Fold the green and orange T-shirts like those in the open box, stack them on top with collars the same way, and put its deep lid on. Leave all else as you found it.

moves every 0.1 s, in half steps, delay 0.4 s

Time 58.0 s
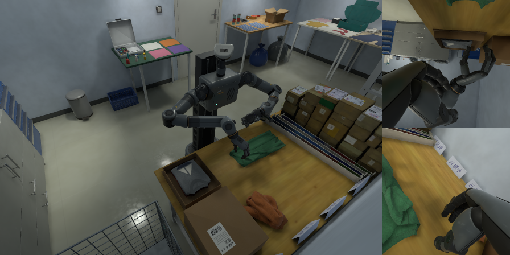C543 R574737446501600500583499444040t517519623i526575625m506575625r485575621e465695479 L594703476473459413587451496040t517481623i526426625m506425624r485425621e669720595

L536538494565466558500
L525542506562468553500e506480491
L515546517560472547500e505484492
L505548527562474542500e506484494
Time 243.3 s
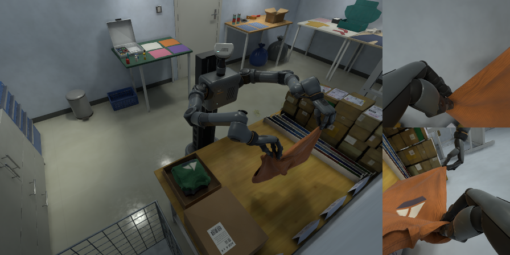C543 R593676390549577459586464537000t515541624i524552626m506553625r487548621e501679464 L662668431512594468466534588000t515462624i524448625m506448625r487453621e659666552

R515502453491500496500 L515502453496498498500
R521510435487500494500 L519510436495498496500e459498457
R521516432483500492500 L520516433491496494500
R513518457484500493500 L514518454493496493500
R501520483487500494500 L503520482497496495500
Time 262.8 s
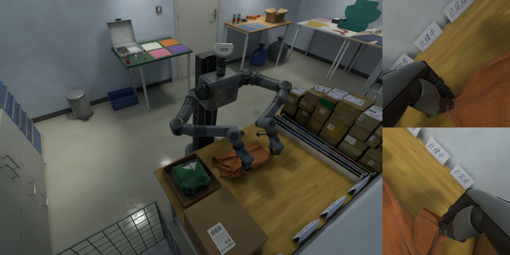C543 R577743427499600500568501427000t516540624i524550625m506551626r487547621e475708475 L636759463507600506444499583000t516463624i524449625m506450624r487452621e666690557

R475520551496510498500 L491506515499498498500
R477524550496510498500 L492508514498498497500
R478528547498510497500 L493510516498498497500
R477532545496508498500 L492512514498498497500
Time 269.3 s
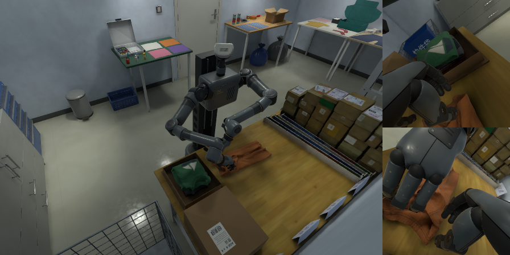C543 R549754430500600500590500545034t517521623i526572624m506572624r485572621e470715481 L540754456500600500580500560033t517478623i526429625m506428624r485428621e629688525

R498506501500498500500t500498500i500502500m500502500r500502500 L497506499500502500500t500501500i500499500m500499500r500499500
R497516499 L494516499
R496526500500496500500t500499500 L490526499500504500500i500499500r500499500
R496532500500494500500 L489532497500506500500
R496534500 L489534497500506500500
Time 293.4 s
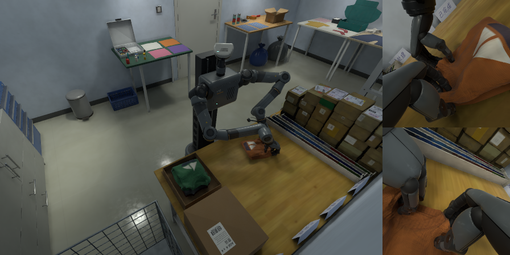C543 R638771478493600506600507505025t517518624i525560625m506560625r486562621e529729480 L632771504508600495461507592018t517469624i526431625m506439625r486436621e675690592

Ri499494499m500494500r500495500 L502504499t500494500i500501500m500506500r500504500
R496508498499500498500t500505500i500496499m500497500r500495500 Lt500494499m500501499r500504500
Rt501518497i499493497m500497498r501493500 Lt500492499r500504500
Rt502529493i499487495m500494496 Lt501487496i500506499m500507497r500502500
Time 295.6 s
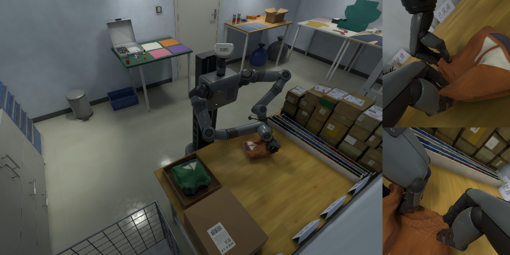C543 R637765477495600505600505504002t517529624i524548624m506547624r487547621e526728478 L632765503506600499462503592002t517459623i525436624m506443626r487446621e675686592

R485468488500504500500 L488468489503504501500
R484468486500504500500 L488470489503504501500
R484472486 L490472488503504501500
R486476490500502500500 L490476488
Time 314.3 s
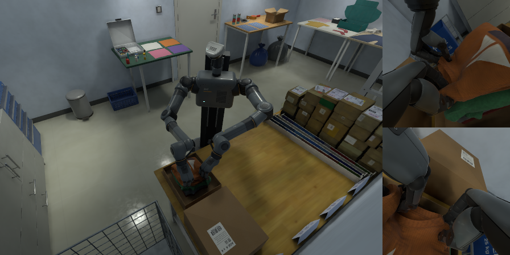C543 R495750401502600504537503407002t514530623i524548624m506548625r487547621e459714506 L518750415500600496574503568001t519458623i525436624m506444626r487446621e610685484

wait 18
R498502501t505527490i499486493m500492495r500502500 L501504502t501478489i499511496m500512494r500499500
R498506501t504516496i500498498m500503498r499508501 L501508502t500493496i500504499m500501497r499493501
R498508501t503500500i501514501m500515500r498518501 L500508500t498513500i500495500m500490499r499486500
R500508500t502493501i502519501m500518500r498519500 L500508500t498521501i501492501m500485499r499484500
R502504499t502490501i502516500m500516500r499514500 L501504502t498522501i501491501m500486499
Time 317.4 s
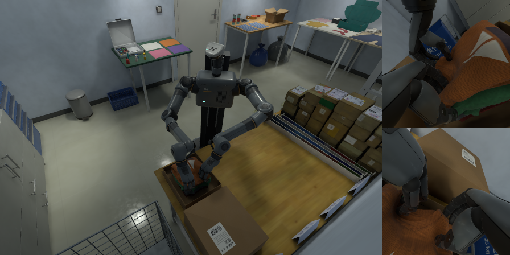C543 R495751400502600504537503407033t517521624i526570625m506570625r485569621e460714506 L519751416500600495574503567037t517480623i526427625m506427624r485427621e611686484

R499478491 L524484511
R497472495 L515476509
R497468499 L511468510
R497464499 L510462508
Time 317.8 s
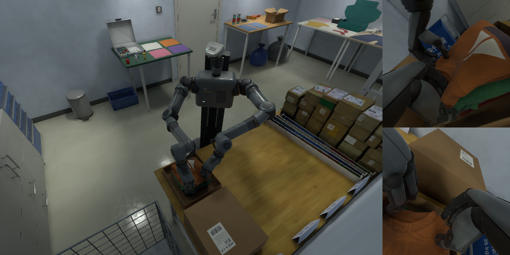C543 R495749398502600504537503407030t517524624i526570625m506570625r485569621e463712504 L523750418500600495574503567036t517479623i526427625m506427625r485427621e615685485

R500462500 L509460506e514474508
R498466501 L507462507e511476507
R497466502 L507464507e511478507
R493468507 L506466510500500500500
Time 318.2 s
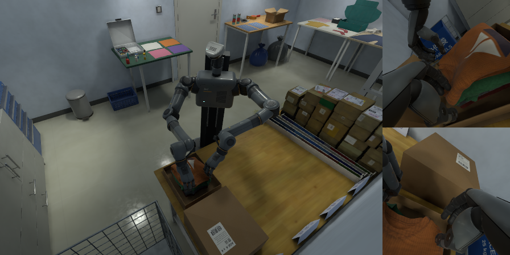C543 R495743396502600504537503407029t517524624i526570625m506570625r485569621e463709503 L527745420500600495574503567036t517479623i526427625m506427625r485427621e620682487

R490468511 L505464511
R488468515 L501466513
R487468517 L501466513
R487472517 L500470514
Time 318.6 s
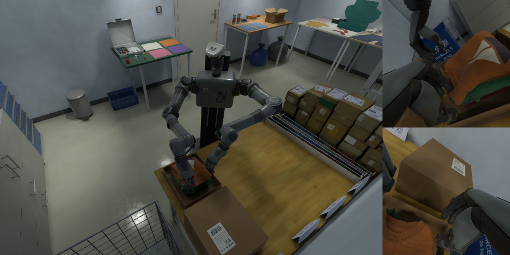C543 R494736396502600504537503407029t517524624i526570625m506570625r485569621e463706502 L528737422500600495574503567036t517479623i526427625m506427625r485427621e623677488

R489476516 L500474512
R490482514 L501478509
R492488510 L500486507
R498494504 L499494503
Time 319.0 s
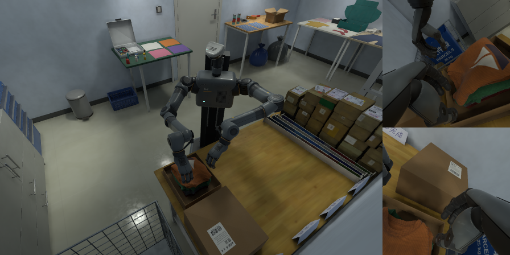C543 R492729399502600504537503407029t517524624i526570625m506570625r485569621e459705503 L529729424500600495574504567036t517479623i526427625m506427625r485427621e625674490

hold
hold
hold
hold
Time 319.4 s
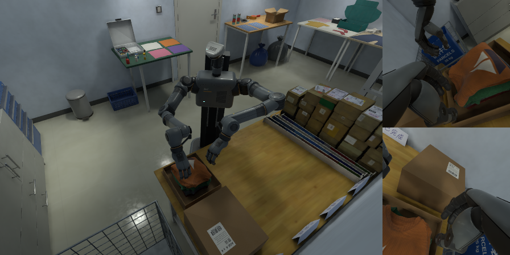C543 R490725402502600504537503407029t517524624i526570625m506570625r485569621e456704504 L529725426500600495574503567036t517479623i526427625m506427625r485427621e626672490

B500500495
B500500486
L498500501 B500500475
R494500501 B500500465
L494500501 B500500456
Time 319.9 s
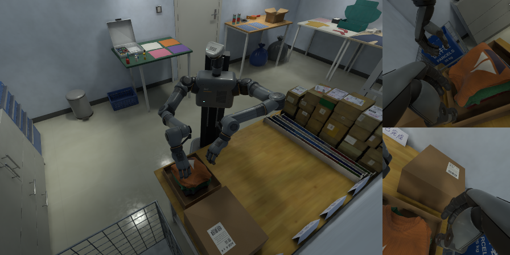C543 R490724402502600504537503407029t517524624i526570625m506570625r485569621e456704504 L529724426500600495574503567036t517479623i526427625m506427625r485427621e626672490

B500500448
B500500441
R498500501 L498498501 B500500436
B500500430
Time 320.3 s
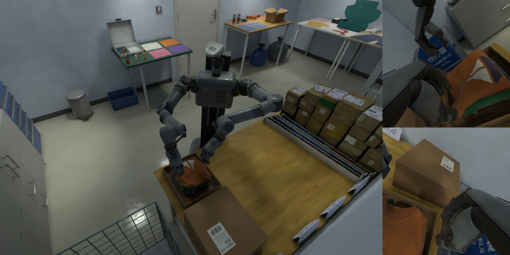C543 R478724406502600504531503405029t517524624i526570625m506570625r485569621e451704510 L519724428499600495578503562036t517479623i526427625m506427625r485427621e620672485

B500500425
R498498504 B500500422
R499498503 B500500419
B500500419
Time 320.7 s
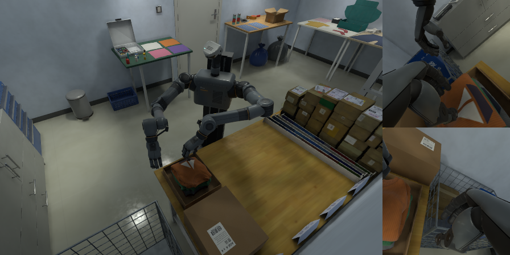C543 R448724420503600504514503401029t517524624i526570625m506570625r485569621e440704527 L492724434499600495588503548036t517479623i526427625m506427625r485427621e601672474

B500500420
L501500502 B500500422
B500500425
B500500429
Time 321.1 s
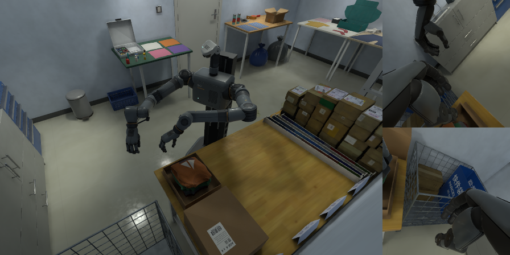C543 R412724448504600503490503401029t517524624i526570625m506570625r485569621e429704554 L458724451498600496596503526036t517479623i526427625m506427625r485427621e574672464

B500500435
B500500442
R502500499 B500500450
B500500458
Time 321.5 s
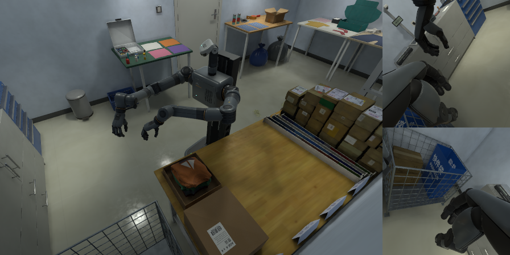C543 R384724483504600502467503406029t517524624i526570625m506570625r485569621e426704581 L429724475497600496600503503036t517479623i526427625m506427625r485427621e545672460

R502500496 L502498496 B500500466
B500500475
B500500485
R502498496 L502500496
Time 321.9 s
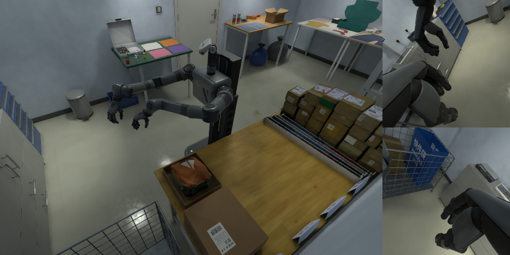C543 R368724513505600501451503413029t517524624i526570625m506570625r485569621e427704603 L412724498496600497599503485036t517479623i526427625m506427625r485427621e522672462

hold
L502500499
hold
hold
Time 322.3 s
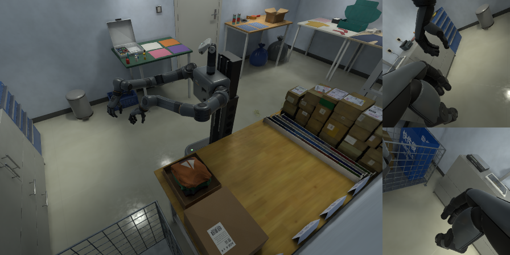C543 R363725528505600501444503417029t517524624i526570625m506570625r485569621e429704612 L405724509496600497597503477036t517479623i526427625m506427625r485427621e513672464

hold
B502500500
B507500500
B514500500
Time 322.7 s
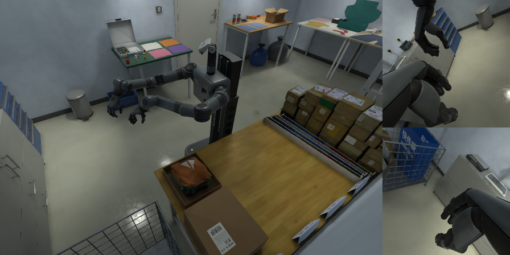C543 R364724527505600501444503417029t517524624i526570625m506570625r485569621e429704612 L406724508496600497597503477036t517479623i526427625m506427625r485427621e513672464

B522500500
B529500499
B536500499
B542500500
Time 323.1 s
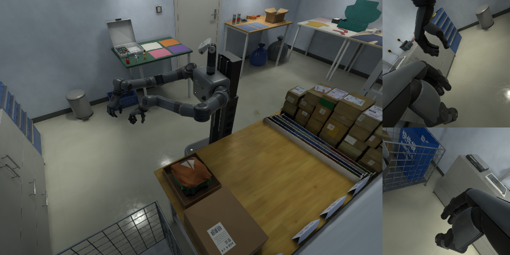C543 R363724527504600501444503417029t517524624i526570625m506570625r485569621e428704611 L405724508496600497597504477036t517479623i526427625m506427625r485427621e512672463

B547500500
B551500500
B555500500
B560500500
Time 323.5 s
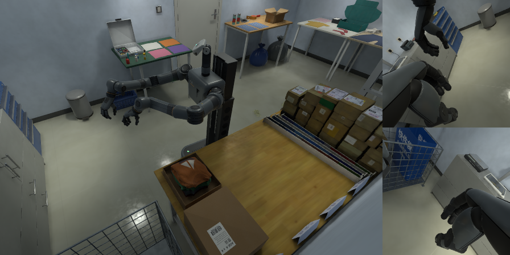C543 R352724521504600501444503417029t517524624i526570625m506570625r485569621e417704606 L394724502496600497597504477036t517479623i526427625m506427625r485427621e501672458

B563500500
B565500500
B565500500
B565500500
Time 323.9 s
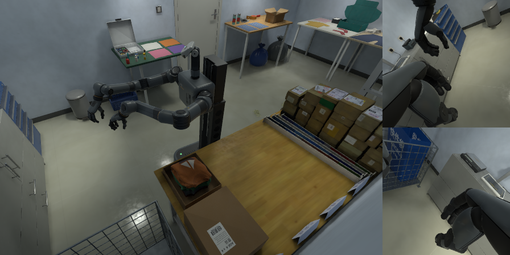C543 R332724511505600501444503417029t517524624i526570625m506570625r485569621e398704596 L374724492496600497597503477036t517479623i526427625m506427625r485427621e481672447

B565500500
B565500500
B563500500
B560500500
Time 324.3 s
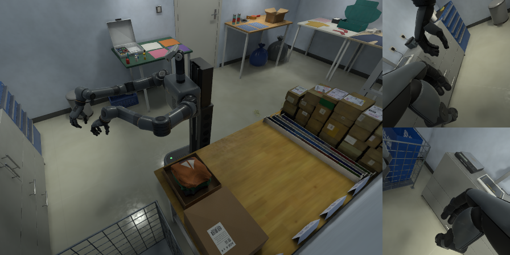C543 R307725497505600501444503417029t517524624i526570625m506570625r485569621e372704582 L349724478496600497597503477036t517479623i526427625m506427625r485427621e456672434

B556500500
B552500500
B547500500
B541500500
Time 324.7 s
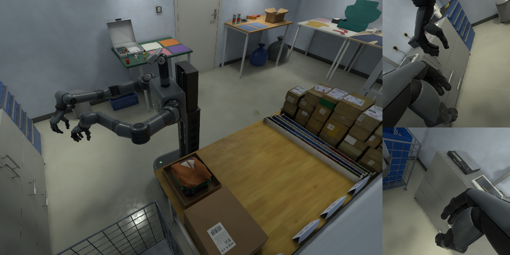C543 R281725484505600501444503417029t517524624i526570625m506570625r485569621e347704569 L323724465496600497597503477036t517479623i526427625m506427625r485427621e431672421

B536500500
B529500500
B522500500
B515500500
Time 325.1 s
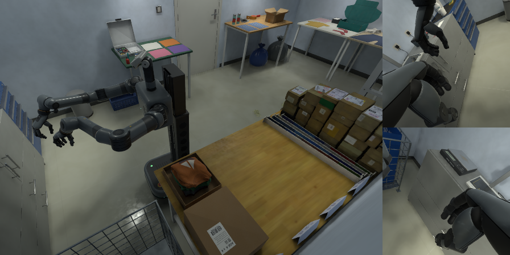C543 R261725473505600501444503417029t517524624i526570625m506570625r485569621e327704558 L303724454496600497597503477036t517479623i526427625m506427625r485427621e410672410

B508500500
B502500501
B500500506
B500500513
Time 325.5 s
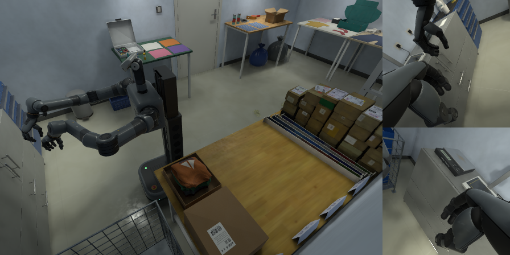C543 R249725467505600501444504417029t517524624i526570625m506570625r485569621e315704552 L291725448496600497597503477036t517479623i526427625m506427625r485427621e399672404

B500500521
R500502496 L500502496 B500500527
L502500496 B500500534
R503498498 B500500539
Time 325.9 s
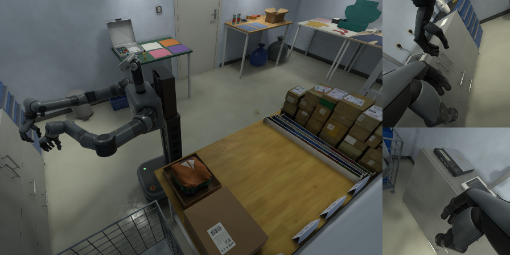C543 R248724466505600501444503417029t517524624i526570625m506570625r485569621e313704551 L290724447496600497597503477036t517479623i526427625m506427625r485427621e397672403

B500500545
B500500550
L501500497 B500500555
R501500497 B500500560
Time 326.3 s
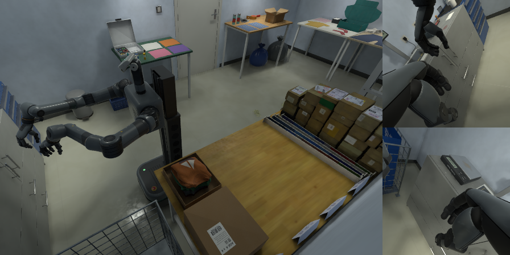C543 R253725451505600501451503413029t517524624i526570625m506570625r485569621e311704541 L296724436496600497599503485036t517479623i526427625m506427625r485427621e407672401

B500500565
B500500569
B500500573
R503498501 B500500576
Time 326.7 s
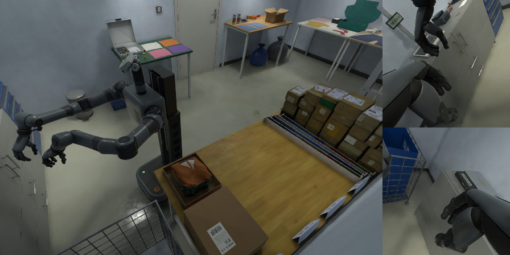C543 R265724426504600502464503407029t517524624i526570625m506570625r485569621e310704524 L311724417497600496600503499036t517479623i526427625m506427625r485427621e425672399

B500500578
B500500581
L503498501 B500500583
B500500584
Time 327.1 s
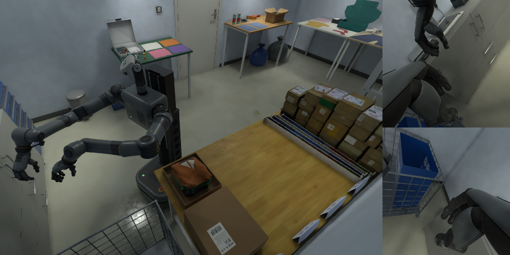C543 R289725394504600503484503401029t517524624i526570625m506570625r485569621e312704499 L335724395497600496598503520036t517479623i526427625m506427625r485427621e451672401

B500500585
B500500585
B500500585
B500500584
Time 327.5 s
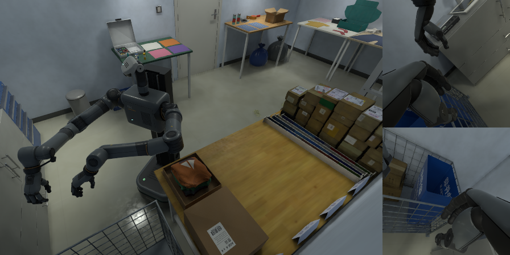C543 R324724364503600504508503400029t517524624i526570625m506570625r485569621e321704472 L369724376499600495590503543036t517479623i526427625m506427625r485427621e480672410

B500500582
B500500579
L498500501 B500500577
L498500501 B500500574
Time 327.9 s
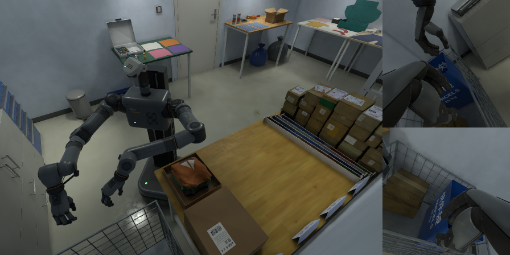C543 R368724343502600504534503406029t517524624i526570625m506570625r485569621e338704446 L408724366500600495576503565036t517479623i526427625m506427625r485427621e507672427

B500500570
B500500566
B500500562
B500500557
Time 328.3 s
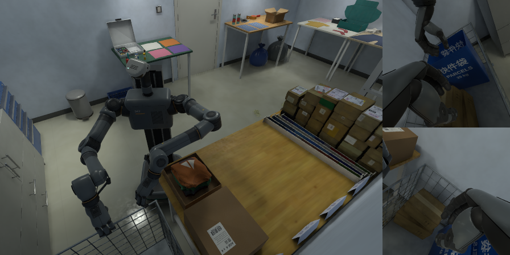C543 R414724334501600505555503417029t517524624i526570625m506570625r485569621e359704426 L447724366501600495558503581036t517479623i526427625m506427625r485427621e528672449

B500500552
R497500499 L497500499 B500500546
B500500540
B500500534
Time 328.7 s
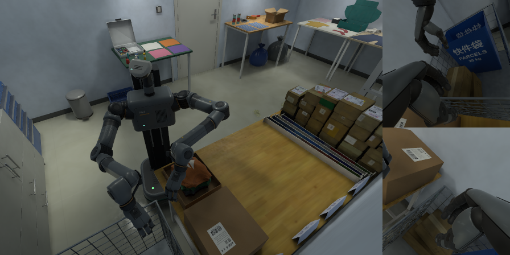C543 R452724335500600505571503430029t517524624i526570625m506570625r485569621e380704414 L479724373502600495540503591036t517479623i526427625m506427625r485427621e541672471

B500500528
R497500499 B500500522
L497498499 B500500515
R497498499 B500500508
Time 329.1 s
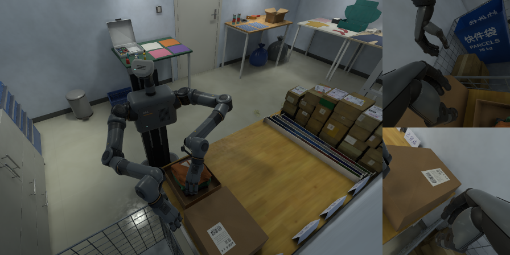C543 R479724340499600505581503441029t517524624i526570625m506570625r485569621e396704408 L500724381502600496527503596036t517479623i526427625m506427625r485427621e547672487

L497500499
R497500499 L497500499
hold
hold
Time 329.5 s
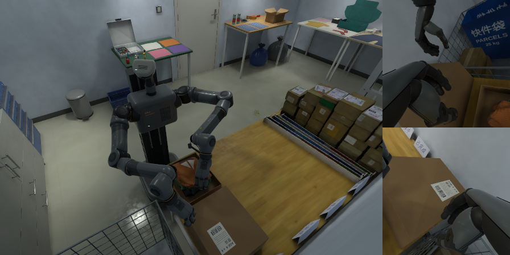C543 R492724344499600505585503447029t517524624i526570625m506570625r485569621e404704406 L509724387503600496520503598036t517479623i526427625m506427625r485427621e549672496

hold
R500496500503504498500t500495500i500504500m500504500r500505500 L504496500500496504500t500505500i500495500m500496500r500495500
R501494497508508495500t500490500i501510500m500510500r499511500 L511494498499490510500t500510500i501490500m500490500r499490500
R501490494511514491500t500485500i501515500m500515500r499513501 L518490496499484517500t500515500i501485500m500485500r499487500
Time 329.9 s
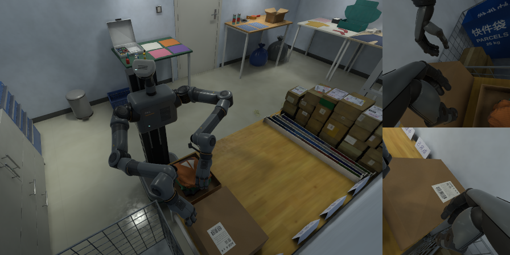C543 R492724344499600505585503447029t517524624i526570625m506570625r485569621e405704406 L509724387503600496519503598036t517479623i526427625m506427625r485427621e549672496

R500488493512518490500t500483500i502517500m500516500r499515501 L524488492500480519500t500517500i502484500m500483500r499485500
R500488493514520489500t500482500i502517500m500517500r499516500 L526488493499478522500t500518500i501487500m500483500r499485500
R500488493516520488500t500482500i502517500m500517500r498518499 L525488494499478522500t500517499i502484499m500483500r499485500
R500488493516518488500t500485498i501515498m500516499r499515499 L526488493499478522500t500512498i501487498m500487499r499486500
